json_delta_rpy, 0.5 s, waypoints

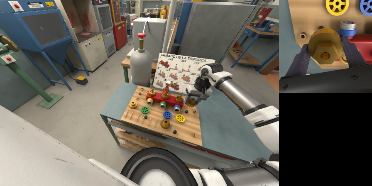R 707 -121 139, -1 -1 -100, -31 95 0, 57. Base. Camera 244 32 598, 63 28 -72, 40 -92 0

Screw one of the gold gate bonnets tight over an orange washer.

{"arm": {"position": {"x": 49.8, "y": 61.0, "z": 34.0}, "rotation": {"roll": 0.0, "pitch": 0.1, "yaw": 8.9}, "grip": 0.46}, "base": {"forward": 0.1, "left": 0.2, "turn_left": 0.0}}
